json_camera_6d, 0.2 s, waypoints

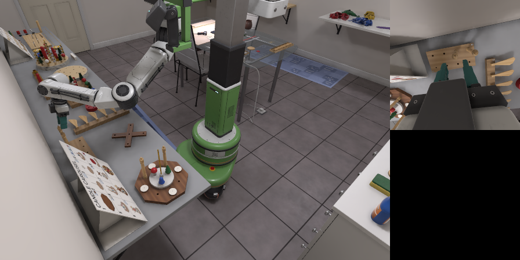R -667 -30 1167, -20 83 52, -63 -52 58, 38. Base. Camera 1718, 1 -75 -66
{"arm": {"position": [-0.667, -0.030, 1.167], "rotation": [-0.749, 0.215, -0.626, -0.632, -0.516, 0.579], "gripper": 0.038}, "base": [0.000, 0.000, 0.000]}

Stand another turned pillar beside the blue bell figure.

{"arm": {"position": [-0.672, -0.025, 1.169], "rotation": [-0.748, 0.210, -0.630, -0.632, -0.517, 0.577], "gripper": 0.038}, "base": [0.000, 0.000, 0.000]}
